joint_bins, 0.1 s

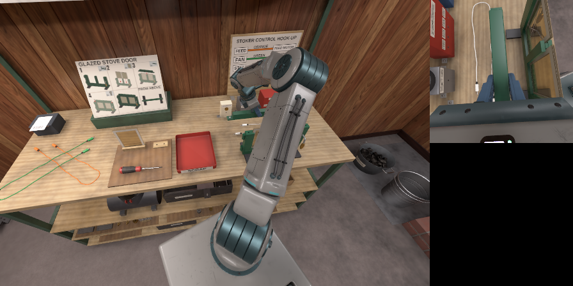R joints 57 45 38 91 -66 66 -62, 499 -403 197, -17 -48 -86, -95 32 1, 26. Torso joints 590. Base. Head -28 50. Camera -6 113 777, 57 -30 -77, -47 -88 0

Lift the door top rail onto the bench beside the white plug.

126 136 124 128 121 124 135 1 128 128 128 128 128 128
